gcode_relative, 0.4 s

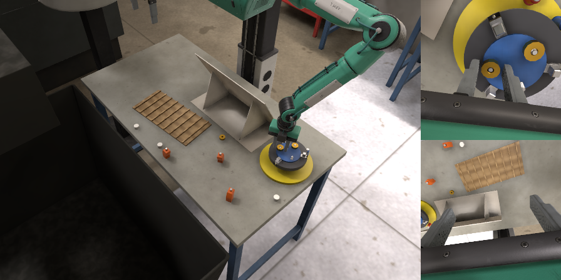R 501 5 1400, 0 0 -100, 0 -100 0, 110. L 270 517 955, 0 0 -100, -44 90 0, 34. Base. Camera 1043 1001 2023, -42 -50 -76, -76 65 -1

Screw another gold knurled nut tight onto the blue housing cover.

T2 G91 G1 X-0.3 Y-0.2 Z-0.1 A0.1 B-0.1 C2.5 S34.2
